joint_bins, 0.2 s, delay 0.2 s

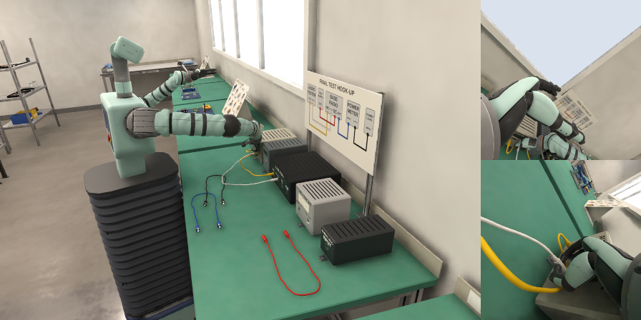R joints 79 34 -89 63 119 -37 -39, 599 -55 888, 21 -6 -98, 24 97 0, 0, tips 18 31 89, 16 48 92, 5 38 53. L joints 32 66 -1 117 121 -32 80, 467 197 1311, -2 -98 18, -100 2 3, 81, tips 13 10 103, 18 -89 104, 3 -89 105. Torso joints 296. Base. Camera -135 -1375 1553, 40 82 -42, 88 -46 -7

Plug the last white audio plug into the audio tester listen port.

128 126 130 125 130 126 126 0 128 128 128 128 128 128 128 128 128 128 128 128 128 128 128 128 255 128 128 128 128 128 128 128 128 128 128 128 128 128
